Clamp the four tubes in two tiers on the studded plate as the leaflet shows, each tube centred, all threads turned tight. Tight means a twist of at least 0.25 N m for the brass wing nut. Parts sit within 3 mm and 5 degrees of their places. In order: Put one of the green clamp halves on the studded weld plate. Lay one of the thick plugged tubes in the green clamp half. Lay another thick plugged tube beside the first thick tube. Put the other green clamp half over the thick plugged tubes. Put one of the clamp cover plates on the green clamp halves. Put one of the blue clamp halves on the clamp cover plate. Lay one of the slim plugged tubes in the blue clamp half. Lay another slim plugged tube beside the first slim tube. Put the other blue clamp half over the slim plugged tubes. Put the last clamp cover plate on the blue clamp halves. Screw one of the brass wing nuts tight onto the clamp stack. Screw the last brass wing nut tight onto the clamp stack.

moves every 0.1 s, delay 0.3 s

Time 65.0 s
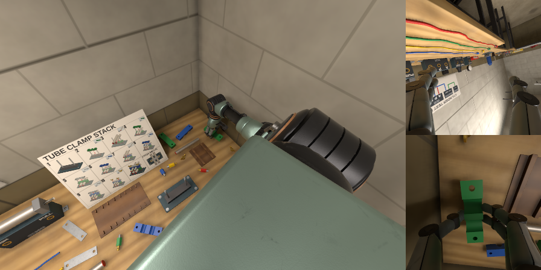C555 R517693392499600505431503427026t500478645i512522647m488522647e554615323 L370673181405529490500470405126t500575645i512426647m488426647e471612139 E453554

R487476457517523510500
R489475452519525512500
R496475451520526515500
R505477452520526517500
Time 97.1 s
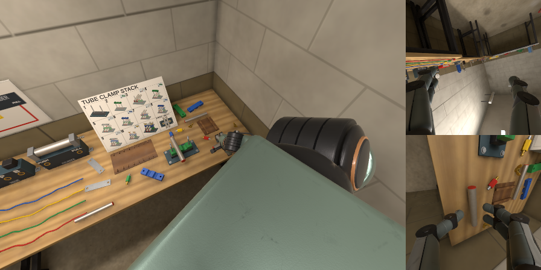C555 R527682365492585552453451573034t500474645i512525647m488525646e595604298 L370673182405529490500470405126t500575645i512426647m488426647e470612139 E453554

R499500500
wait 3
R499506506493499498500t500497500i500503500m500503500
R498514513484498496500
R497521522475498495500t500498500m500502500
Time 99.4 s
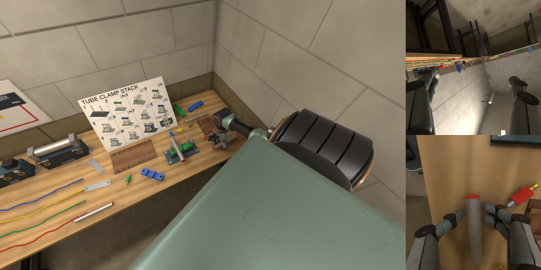C555 R524702377500600500446500584035t500474645i512526647m488526647e566617314 L370674181405529490500470405126t500575645i512426647m488426647e471612139 E453554

Rt500505500i500495500m500495500
Rt500505500i500495500m500495500
Rt500501500i500499500m500499500
Rt500510496i500492497m500492497
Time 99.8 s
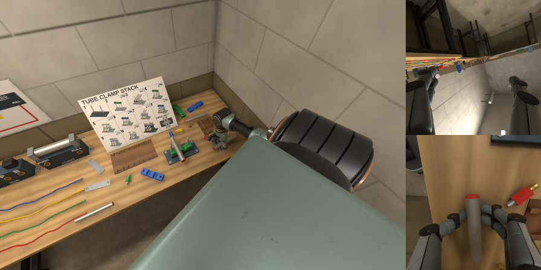C555 R524702377500600500446500584024t500479645i512520647m488520647e566617314 L370673182405529490500470405126t500575645i512426647m488426647e471612139 E453554

Rt500521490i500484493m500484493
Rt500529485i500477490m500477490
hold
R500494500
R500485499
R498473498499497501500
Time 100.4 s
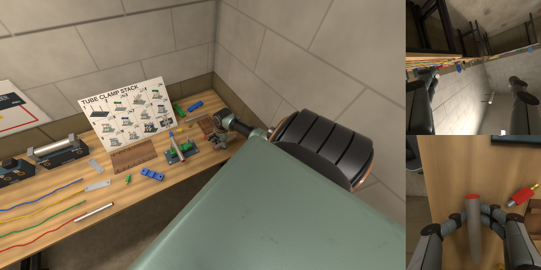C555 R524702377500600500446500584019t500482645i512518646m488518646e566617314 L370673181405529490500470405126t500575645i512426647m488426647e470612139 E453554

R493461495498492504500
R486453492496484508500
R477449487495476513500
R472452484494471516500
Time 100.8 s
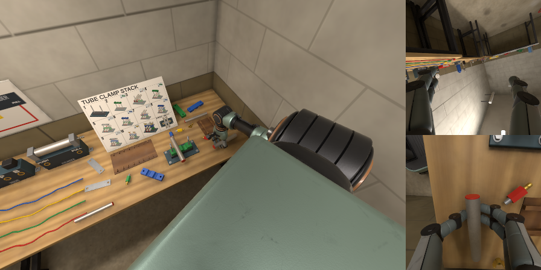C555 R524697376499600500445500583019t500482645i512518646m488518646e569615315 L370673181405529490500470405126t500575645i512426647m488426647e471612139 E453554

R470460484495470518500
R469466485497470520500
R469472486499471522500
R470478487501472522500
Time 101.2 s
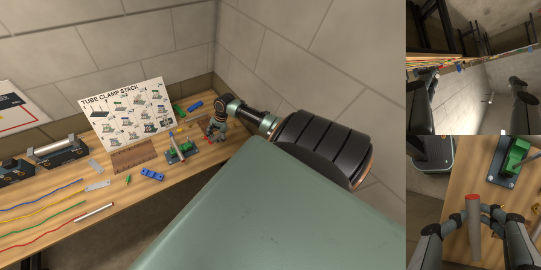C555 R515678372485599492423494564019t500482645i512518646m488518646e578606320 L369673181405529490500470405126t500575645i512426647m488426647e470612139 E453554

R471485488503473523500
R471490489505474524500
R472497490507475525500
R472505491509476526500
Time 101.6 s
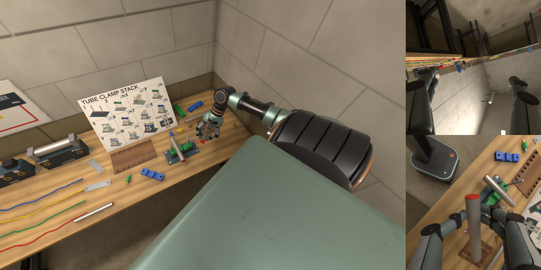C555 R502667366464591479409470528019t500482645i512518646m488518646e580602323 L370673181405529490500470405126t500575645i512426647m488426647e470612139 E453554

R474514492511478526500
R477525494511481524500
R485540496509487517500
R492547497506493510500
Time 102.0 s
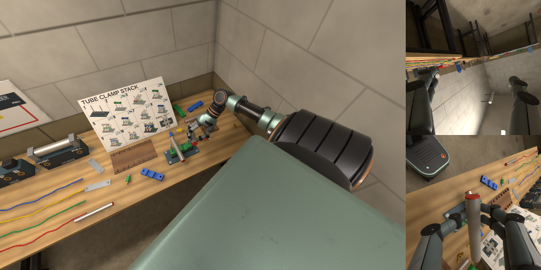C555 R490666362444577469421439494019t500482645i512518646m488518646e575607321 L370673181405529490500470405126t500575645i512426647m488426647e470612139 E453554

R497541498
R500527499
R501512499
hold
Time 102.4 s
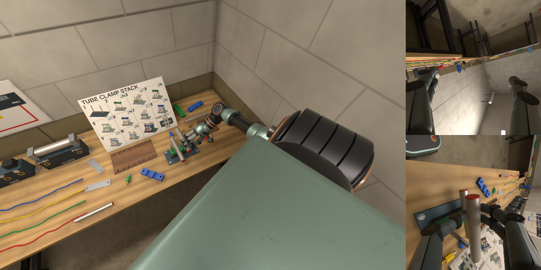C555 R483680361432564465442423472019t500482645i512518646m488518646e563617317 L370674181405529490500470405126t500575645i512426647m488426647e471612139 E453554

hold
hold
hold
R500503499501500501500
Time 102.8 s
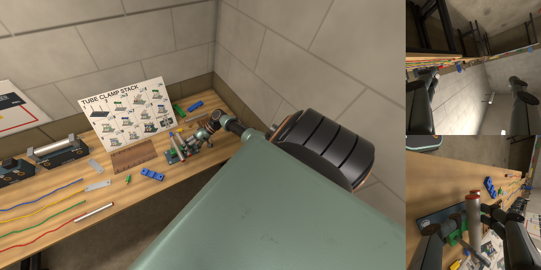C555 R483688360432564465443423471019t500482645i512518646m488518646e558619316 L370674181405529490500470405126t500575645i512426647m488426647e471612139 E453554

R500507499502501501500
R500510499
R501510499502501501500
R501509499
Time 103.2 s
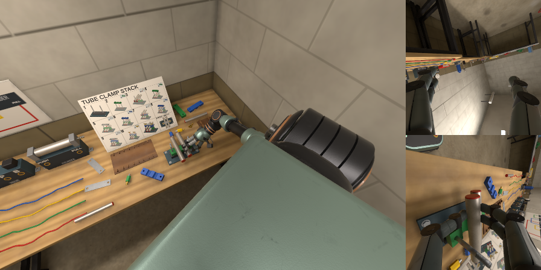C555 R483689360431564466443423471019t500482645i512518646m488518646e558619316 L370673181405529490500470405126t500575645i512426647m488426647e471612139 E453554

R500506499
R500503500
hold
hold
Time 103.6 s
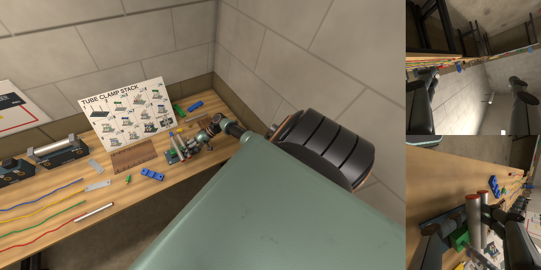C555 R483693360430564468443423470019t500482645i512518646m488518646e556620316 L370673181405529490500470405126t500575645i512426647m488426647e471612139 E453554

hold
hold
hold
R501498498
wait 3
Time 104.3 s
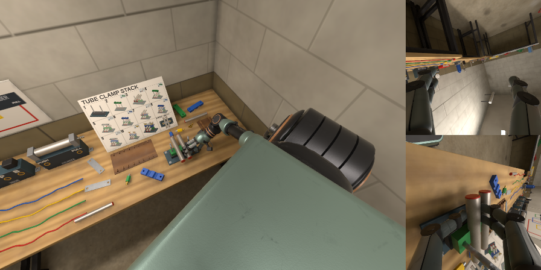C555 R483694360430564468443423470019t500482645i512518646m488518646e555620316 L370673181405529490500470405126t500575645i512426647m488426647e471612139 E453554

R500499501
R499499502
R499499502
R500499500500501500500
hold
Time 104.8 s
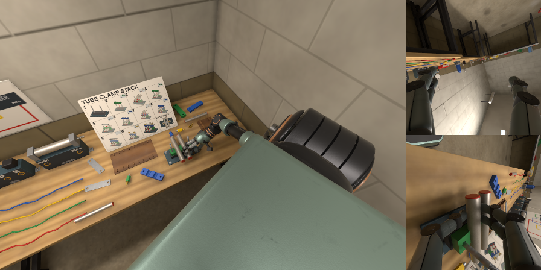C555 R483694360430564468443423470019t500482645i512518646m488518646e555620316 L370673181405529490500470405126t500575645i512426647m488426647e471612139 E453554

hold
Rt500521491i500483494m500483494
Rt500507497i500494498m500494498
Rt500499500i500501500m500501500
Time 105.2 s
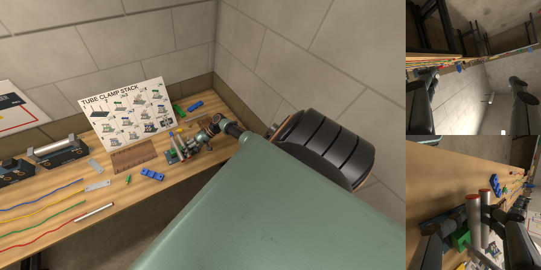C555 R482694361430564468443423471019t500482645i512518646m488518646e555620316 L370674181405529490500470405126t500575645i512426647m488426647e471612139 E453554

Rt500498500i500502500m500502500
Rt500497500i500503500m500503500
Rt500497500i500504500m500504500
Rt500495500i500504500m500504500
hold
Ri500502500m500502500
hold
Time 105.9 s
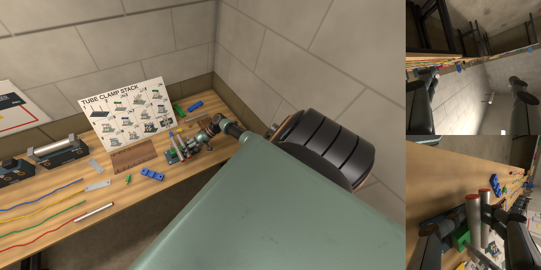C555 R482694361430564469443423470026t500478645i512521646m488521647e555620316 L370674182405529490500470405126t500575645i512426647m488426647e471612139 E453554

R502498500m500501500
R509489503
R516476507
R518460508501500499500
R517451505504500497500
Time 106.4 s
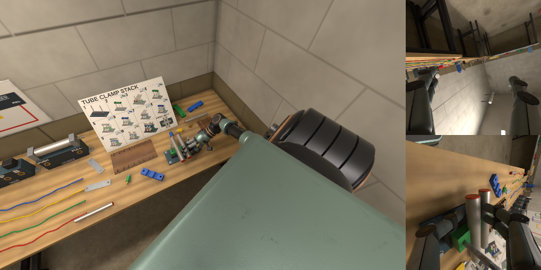C555 R483693361430564469443423470033t500474645i512525647m488525647e555620316 L370674182405529490500470405126t500575645i512426647m488426647e471612139 E453554

R519461502513501492500
R524478500522502486500
R527492499528503482500
R527498498530503482500
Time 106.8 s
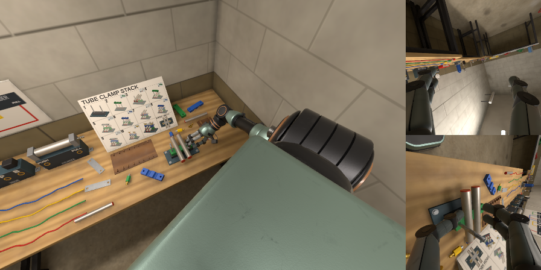C555 R489680364431566470441425469034t500474645i512525647m488525647e568614318 L370673181405529490500470405126t500575645i512426647m488426647e471612139 E453554

R524500499528502483500
R523500499527502483500
R523501501526502482500
R524502501526502482500
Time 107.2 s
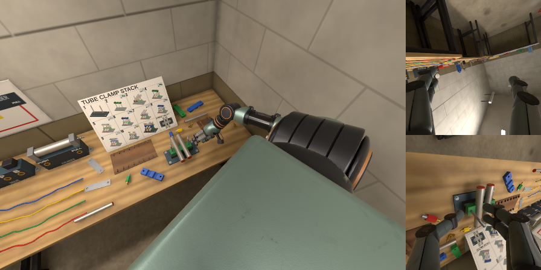C555 R500675365449586500426456450034t500474645i512525647m488525647e587602316 L369673182405529490500470405126t500575645i512426647m488426647e470612139 E453554

R522502501523503484500
R517501501519502487500
R511500501512501491500
R505500500506501496500
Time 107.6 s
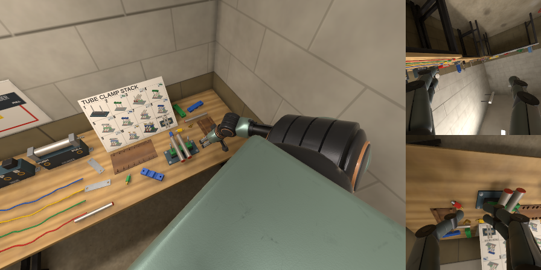C555 R510676366471590533418495442034t500474645i512525647m488525647e593601309 L370673182405529490500470405126t500575645i512426647m488426647e470612139 E453554

hold
hold
hold
R500499500
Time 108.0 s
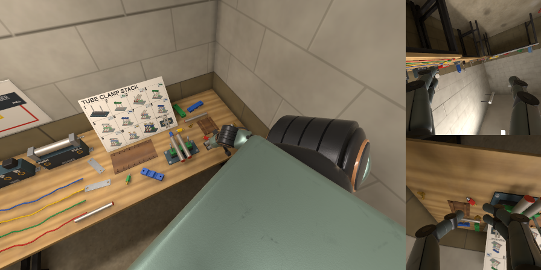C555 R515676367483585550418516445034t500474645i512525647m488525647e592607300 L370674182405529490500470405126t500575645i512426647m488426647e470612139 E453554

B501500500
B508498500
B519496500
B533493500
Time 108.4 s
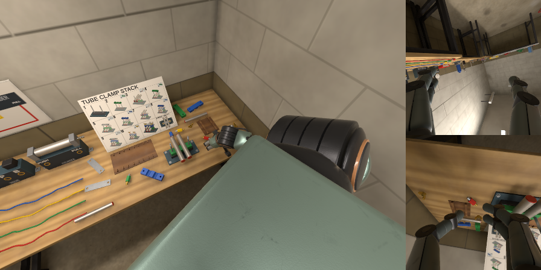C555 R515676367483585551418516446034t500474645i512525647m488525647e592607300 L370673182405529490500470405126t500575645i512426647m488426647e470612139 E453554

B546490501
B556488501
B562487501
B565486500
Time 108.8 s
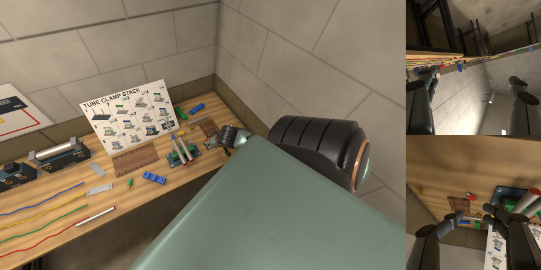C554 R514676368483584551418516446034t500474645i512525647m488525647e591607300 L369673183405529491500471404126t500575645i512426647m488426647e470612140 E453554

B566486500
B561487500
B556488501
B548490501
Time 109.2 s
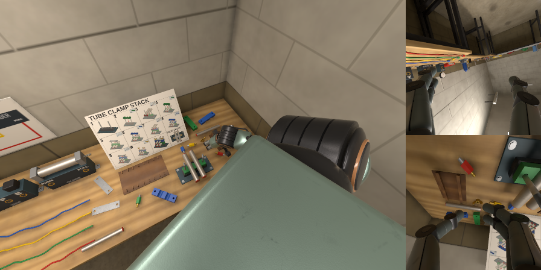C555 R515676367484585550418516446034t500474645i512525647m488525647e594607297 L370674181405529490500470405126t500575645i512426647m488426647e473612136 E453554

B538492501
B525495500
B512497500
hold
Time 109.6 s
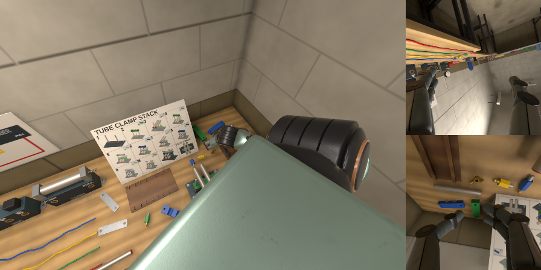C555 R516677366484585550418516446034t500474645i512525647m488525647e594607297 L370673181405529490500470405126t500575645i512426647m488426647e472612136 E453554

hold
hold
hold
hold
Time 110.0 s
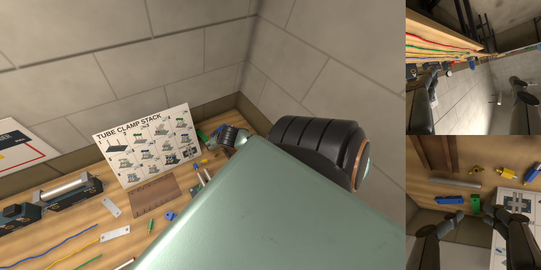C555 R516676366484585550418516446034t500474645i512525647m488525647e593606299 L370673181405529490501470405126t500575645i512426647m488426647e471612138 E453554

hold
hold
hold
hold
